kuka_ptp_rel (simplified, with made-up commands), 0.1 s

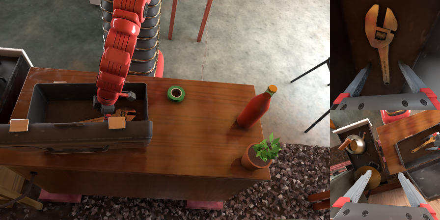R joints 2 34 7 0 -3 -35 0, 712 -310 350, 0 0 -100, 31 95 0, 80. L joints -8 23 0 -2 15 -19 -68, 679 28 17, 10 -23 -97, 92 38 1, 80. Torso joints 754. Camera 1080 238 849, -50 2 -87, -11 99 9

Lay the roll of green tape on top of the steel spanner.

L: PTP_REL {A1 -2.05, A2 -2.27, A3 1.30, A4 4.01, A5 0.09, A6 -3.04, A7 2.04}
